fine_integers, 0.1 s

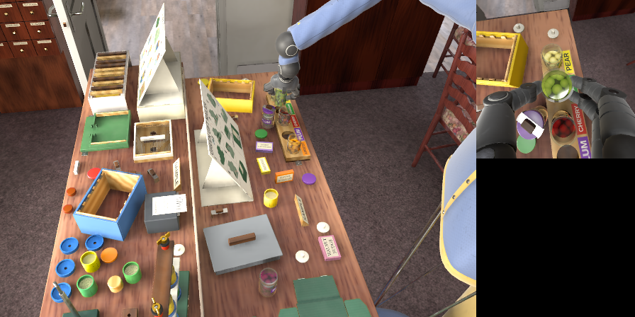R 732 -662 906, 21 -50 -84, -95 -31 -5, 44, tips 0 -33 176, 15 34 178, -15 33 178. Base. Camera 384 724 1956, 26 -65 -72, -93 -37 0
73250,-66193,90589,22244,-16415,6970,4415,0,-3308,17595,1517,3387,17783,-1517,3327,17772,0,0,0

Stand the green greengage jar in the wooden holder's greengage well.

73209,-66264,90034,22035,-16183,7435,2901,0,-656,16640,1517,1321,17233,-1517,1203,17193,-1,4,0
